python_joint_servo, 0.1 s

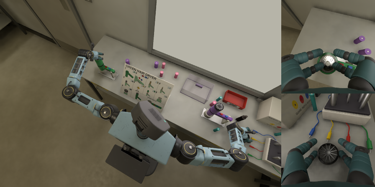R joints 67 73 -105 72 -150 57 24, 455 -697 831, 20 -77 -60, -97 -26 0, 51, tips 19 -35 131, 19 32 131, -19 36 131, -19 -37 131. L joints 109 97 -105 81 -92 56 -91, 479 655 1019, 58 16 -80, 26 -97 0, 20, tips 19 18 109, 19 -18 109, -19 -18 109, -19 18 109. Torso joints 703. Base. Camera -50 -56 1997, 35 21 -91, 46 -89 -2
right.servo_j([1.172, 1.279, -1.827, 1.261, -2.626, 0.994, 0.418])
right.gripper.move(0.051)
right.move_thumb(0.019, -0.035, 0.131)
right.move_index(0.019, 0.032, 0.131)
right.move_middle(-0.019, 0.036, 0.131)
right.move_ring(-0.019, -0.037, 0.131)
left.servo_j([1.897, 1.700, -1.835, 1.421, -1.614, 0.977, -1.590])
left.gripper.move(0.020)
left.move_thumb(0.019, 0.018, 0.109)
left.move_index(0.019, -0.018, 0.109)
left.move_middle(-0.019, -0.018, 0.109)
left.move_ring(-0.019, 0.018, 0.109)
torso.move(0.703)
base.move(0.000, 0.000, 0.000)

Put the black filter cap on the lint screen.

right.gripper.move(0.053)
right.move_thumb(0.019, -0.034, 0.131)
right.move_index(0.019, 0.034, 0.131)
right.move_middle(-0.019, 0.032, 0.131)
right.move_ring(-0.019, -0.031, 0.131)
left.move_middle(-0.019, -0.017, 0.109)
